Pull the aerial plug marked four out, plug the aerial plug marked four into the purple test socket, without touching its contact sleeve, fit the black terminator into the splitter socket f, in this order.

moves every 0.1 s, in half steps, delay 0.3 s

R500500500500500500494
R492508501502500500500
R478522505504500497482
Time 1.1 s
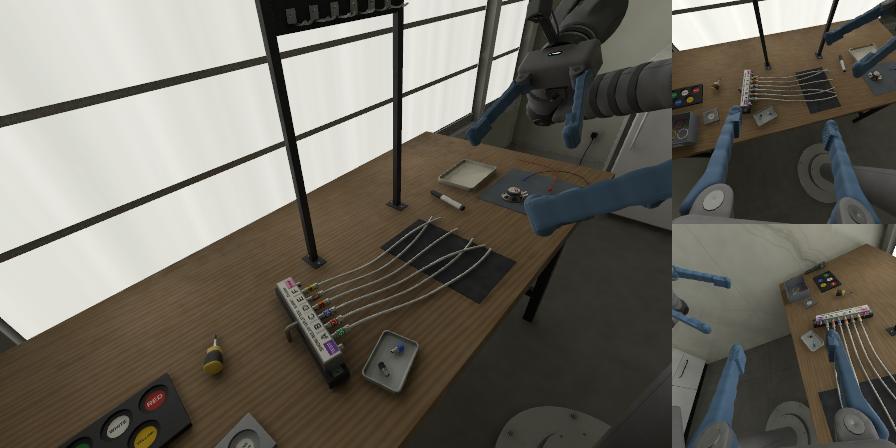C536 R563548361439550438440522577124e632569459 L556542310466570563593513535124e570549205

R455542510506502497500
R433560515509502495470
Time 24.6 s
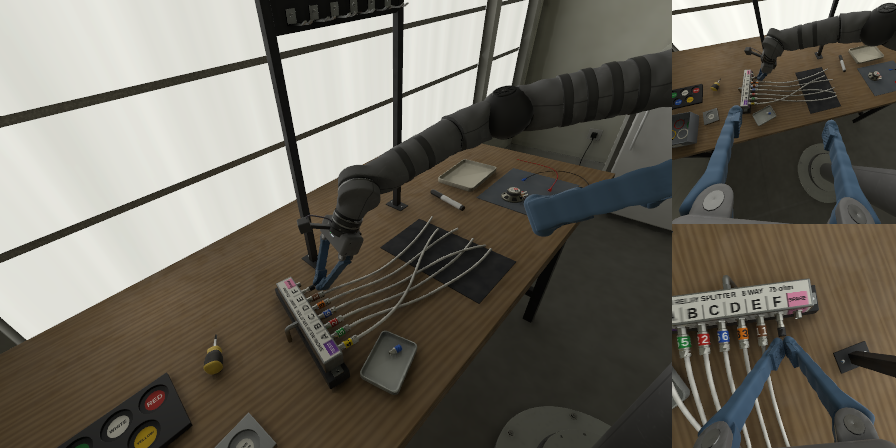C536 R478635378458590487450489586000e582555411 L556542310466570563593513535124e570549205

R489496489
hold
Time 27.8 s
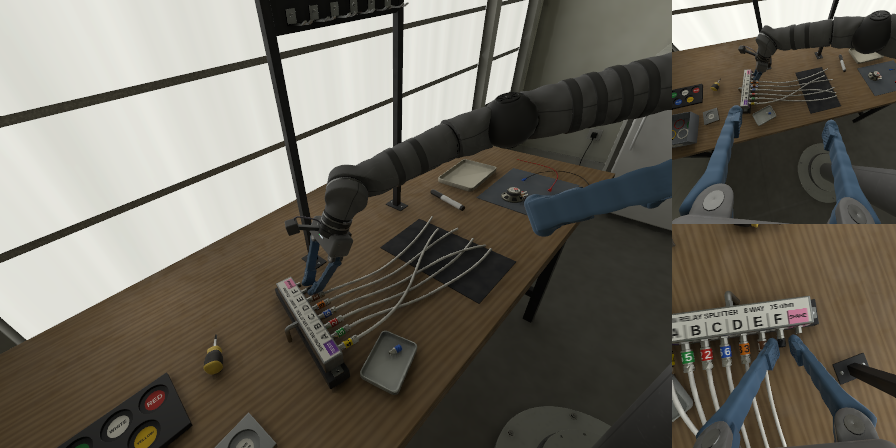C536 R472634375459590487450490586016e579555400 L556542310466570563593513536124e570549205

R497500492500500500500
hold
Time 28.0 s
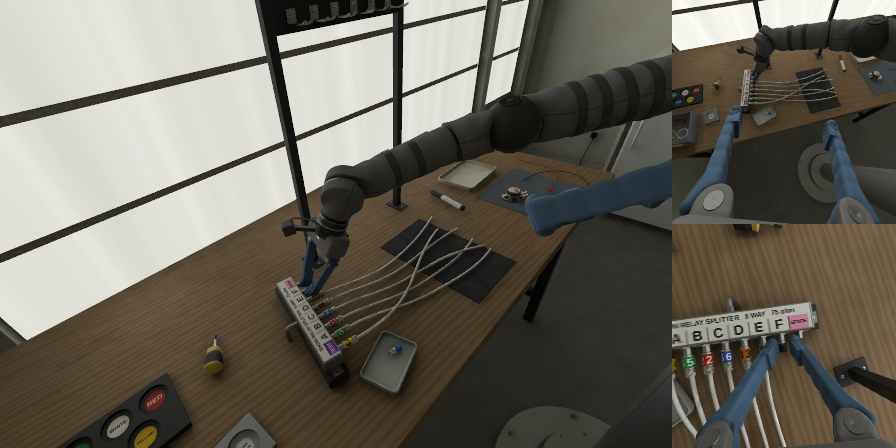C536 R471634375459590487450490586016e578555395 L556542310466570563593513535124e570549205

hold
hold
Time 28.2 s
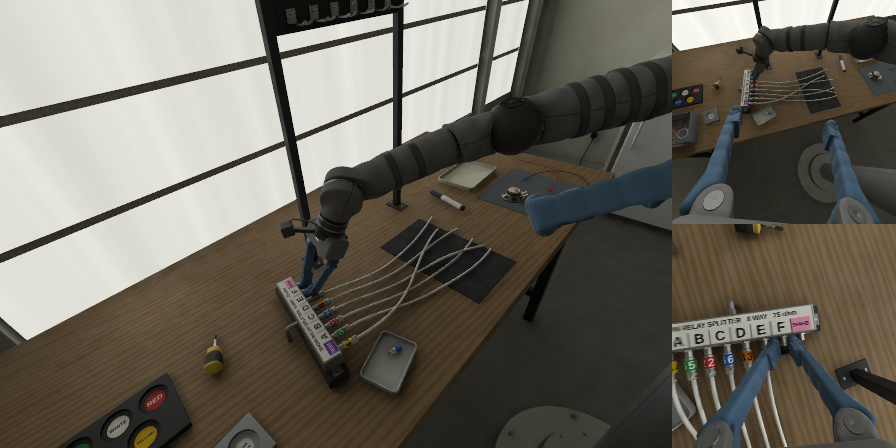C536 R471634374459590487450490586010e578555393 L556542310466570563593513535124e570549205

R498498500
R502498502
hold
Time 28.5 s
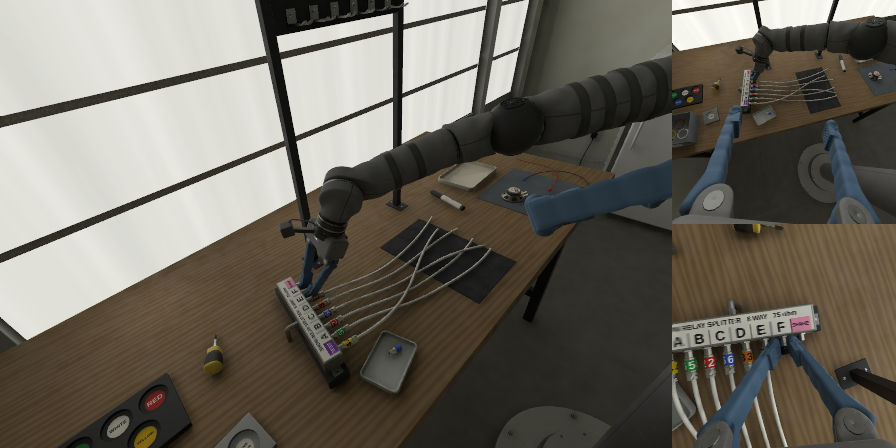C536 R471634374459590487450490586010e577555393 L556542310466570563593513535124e570549205

hold
hold
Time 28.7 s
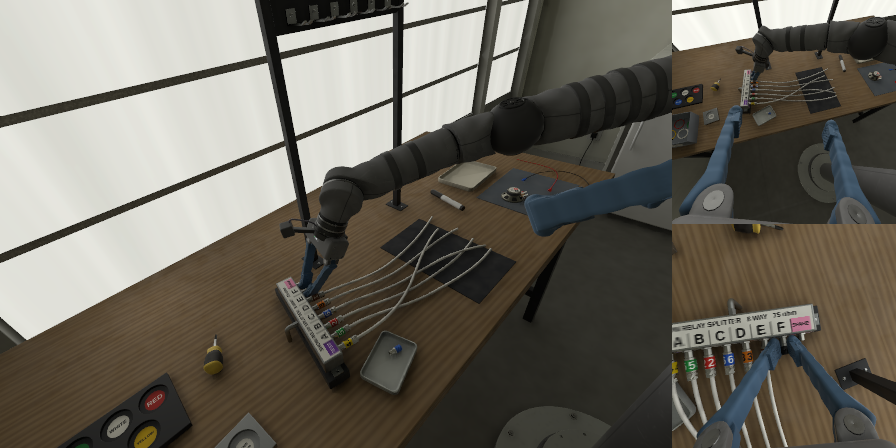C536 R471634374459590487450490586010e578555393 L556542310466570563593513536124e570549205

hold
R500498500
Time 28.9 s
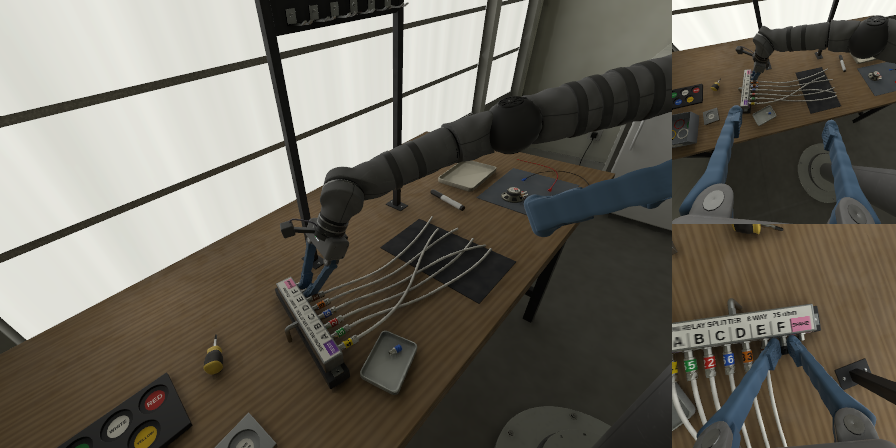C536 R471634374459590487450489586010e578555395 L555542310466570563593513536124e570549205

R497498496500500500510
R497498496500500500505
hold
R499500494
